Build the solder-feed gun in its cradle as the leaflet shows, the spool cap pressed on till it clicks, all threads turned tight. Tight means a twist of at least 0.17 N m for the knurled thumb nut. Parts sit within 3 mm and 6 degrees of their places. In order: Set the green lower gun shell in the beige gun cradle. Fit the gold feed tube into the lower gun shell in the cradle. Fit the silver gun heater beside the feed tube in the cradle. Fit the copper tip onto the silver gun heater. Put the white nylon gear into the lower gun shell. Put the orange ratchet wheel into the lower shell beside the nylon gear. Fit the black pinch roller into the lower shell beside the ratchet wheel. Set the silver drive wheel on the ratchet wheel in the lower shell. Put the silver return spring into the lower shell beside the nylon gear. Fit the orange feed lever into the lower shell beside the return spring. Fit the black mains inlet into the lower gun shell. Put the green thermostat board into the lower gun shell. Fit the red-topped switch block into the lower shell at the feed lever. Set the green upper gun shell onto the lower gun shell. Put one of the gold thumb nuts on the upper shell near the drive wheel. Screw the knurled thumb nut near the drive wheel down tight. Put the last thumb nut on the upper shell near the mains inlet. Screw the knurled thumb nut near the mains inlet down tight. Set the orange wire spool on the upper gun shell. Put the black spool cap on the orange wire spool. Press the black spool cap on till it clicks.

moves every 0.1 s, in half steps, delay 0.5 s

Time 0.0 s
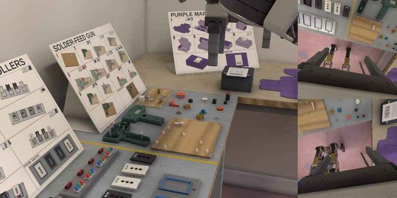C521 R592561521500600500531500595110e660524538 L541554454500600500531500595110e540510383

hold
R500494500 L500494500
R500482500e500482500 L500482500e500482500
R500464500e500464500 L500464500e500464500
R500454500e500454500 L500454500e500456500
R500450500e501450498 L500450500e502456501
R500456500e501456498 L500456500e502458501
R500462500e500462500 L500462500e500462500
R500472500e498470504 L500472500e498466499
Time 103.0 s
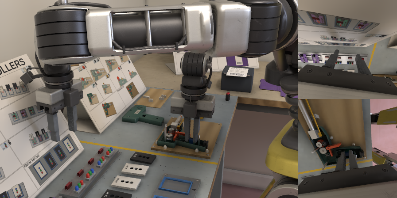C521 R531617471500600500595500468012e559553537 L449601449500600500549500587052e470526383

R500472500
R503448508
R519454540500504500500
R537472577500508500500
R547486594500508500500
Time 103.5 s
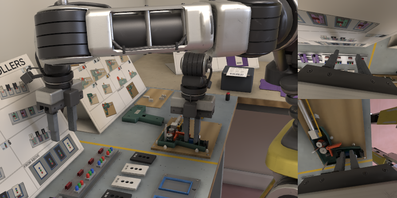C521 R531617471500600500595500468015e559553537 L449601449500600500549500587052e470526383

R549494598501508498510
R549498598501508498500
R548498597500510500500
R548500597500510500500
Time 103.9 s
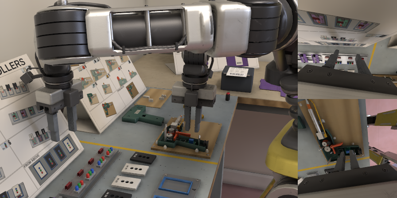C521 R534609477500600500594500465015e565548546 L449601449500600500549500587052e470526383

R549500598501508498500
R549502598501508498500
R549502598500510500500
R549504600500510500500
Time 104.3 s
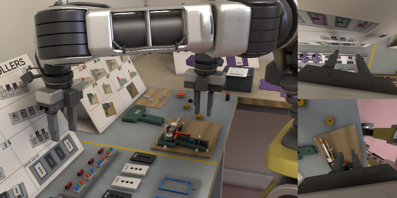C521 R544607499500600500591500459025e589542559 L449601449500600500549500587052e470526383

R547504599500508500500
R548506597501508498500
R548508597503510499500
R546512596502510501500
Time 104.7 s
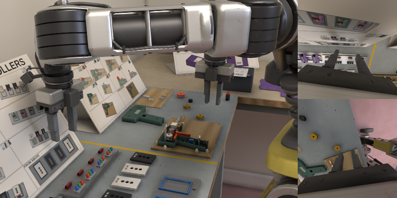C521 R555608521500600500588500453025e616536562 L449601449500600500549500587052e470526383

R544514591500508500500
R536518570500508500500
R525518547500508500500
R511512523501506498500
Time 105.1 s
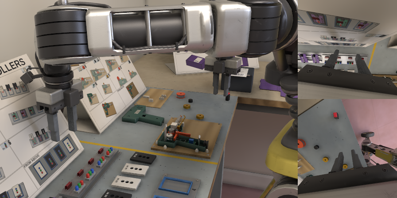C521 R566609543500600500585500447025e635531558 L449601449500600500549500587052e470526383

R503504508
hold
hold
hold
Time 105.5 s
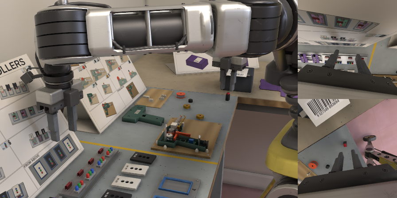C521 R575612560500600500581500442025e642530555 L449601449500600500549500587052e470526383

R500512500500498500500
R499524502502496501500
R499526502
R500520500
R500512500499500502500
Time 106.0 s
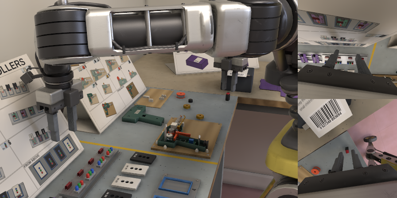C521 R576613562500600500580500440025e641530555 L449601449500600500549500587052e470526383

hold
R500502500
hold
R500500500500500500481
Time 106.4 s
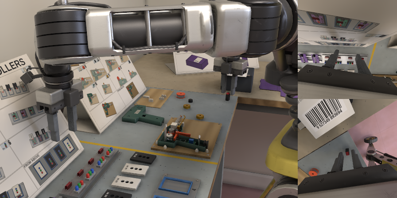C521 R576618562500600501581500441025e640531556 L449601449500600500549500587052e470526383

hold
hold
hold
hold
hold
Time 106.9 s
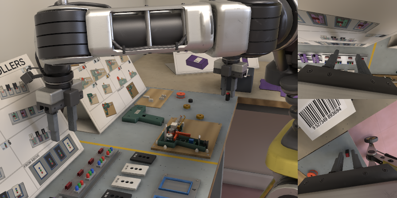C521 R575619562499600500581501441025e640531556 L449601449500600500549500587052e470526383

R497474497
R492450485500498500500
R475452455500494500500
R458464425499492497500e466498517
R447474409499492497500
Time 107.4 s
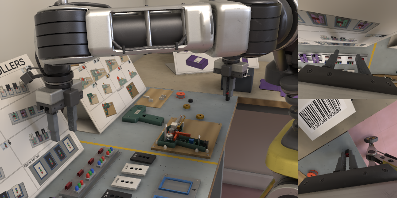C521 R575619562499600500581501441010e640531556 L449601449500600500549500587052e470526383

R445482406500492500500
R447490405499492502500
R447494405499492502500
R445496404500492500500
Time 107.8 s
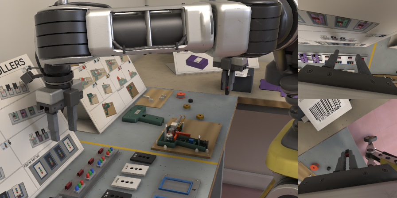C521 R572610555499600500583501444010e638530557 L449601449500600500549500587052e470526383

R445496404500492500500e387518507
R446498407498492499500
R446500407498492499500
R445504404500492500500
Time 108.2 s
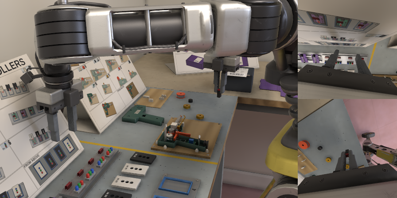C521 R560606534500600500586501449010e622534562 L449601449500600500549500587052e470526383

R445504404499492502500
R447506405499492502500
R446510407500492500500
R445514409500492500500
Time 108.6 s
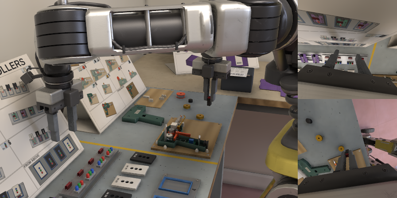C521 R547606513500600500589500455010e596538561 L449601449500600500549500587052e470526383

R450518413499490502500
R462524434499490502500
R476526458499492502500
R490516480
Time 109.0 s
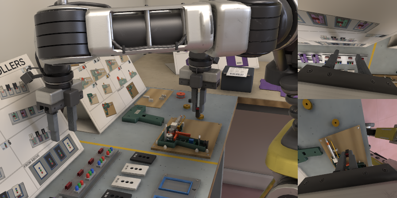C521 R536607492500600500592500460010e571545551 L449601449500600500549500587052e470526383

R498506495
hold
hold
hold
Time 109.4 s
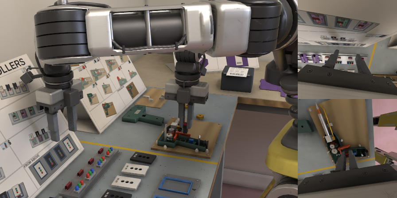C521 R526612476500600501594500466010e558550538 L449601449500600500549500587052e470526383

R500500500499498497500
R500502500
R499508502
R500514500
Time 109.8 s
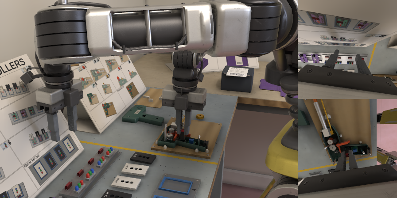C521 R525613474499600500594501467010e558550538 L449601449500600500549500587052e470526383

R500512500
R500508500
hold
hold
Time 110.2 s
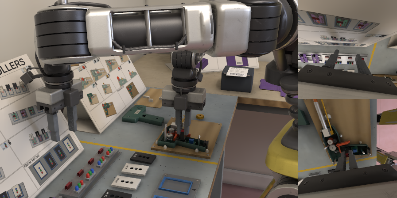C521 R525614474501600500595499468010e558550538 L449601449500600500549500587052e470526383

R500500500
hold
R500500500500500500510
R500500500500500500503
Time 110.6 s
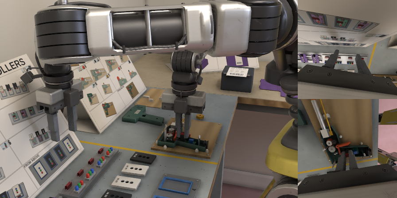C521 R525616474501600500595499468010e558551538 L449601449500600500549500587052e470526383

hold
hold
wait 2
R500474500 L515500520
R501448507500496500500 L531502543
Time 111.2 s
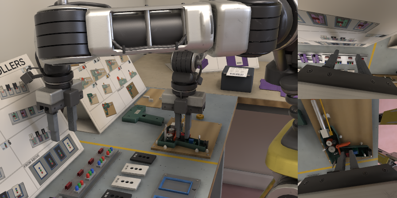C521 R525616474501600500595499468013e558551538 L449601449500600500549500587052e470526383

R507442536500484500500 L546502563
R514448568500470500525 L557504577
R520460591500464500500 L562504586e495500577
R521472598500462500500e572454562 L562504586
R522480600500462500500e580460555 L561504583
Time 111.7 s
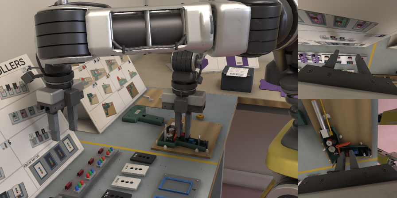C521 R525612474500600500595500468013e558548539 L451601452500600500549500587052e470526386

R522484600500464500500 L561506583
R521486602500464500500 L561508583
R521488602500462500500 L560508585
R521490602503462499500 L561510583
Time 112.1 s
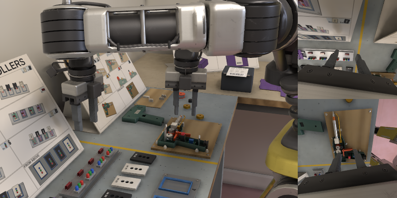C521 R528602490500600500600500490038e570539552 L463602469500600500549500587052e469527403

R522492600503462499500 L561512583
R522496600500462500500 L559516582
R521496602500462500500 L559518582e549514580
R520500600500462500500 L557526577e555518576
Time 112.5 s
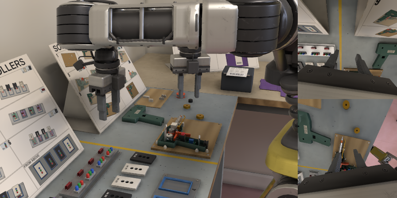C521 R533598513500600499598500518038e590533561 L477604488500600500549500587052e472530421

R520506591500464500500 L549534569e558526569
R513518561500474500500 L531542543
R506528529503484499500 L512542517
R500522509 L501526503
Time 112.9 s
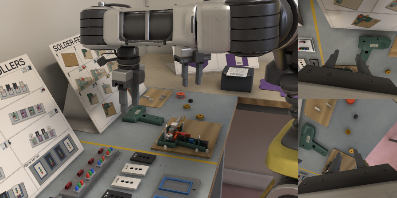C521 R538597535500600500589500545038e606530563 L490607506500600499549500587052e482534440

R499508502
hold
L498500499
hold
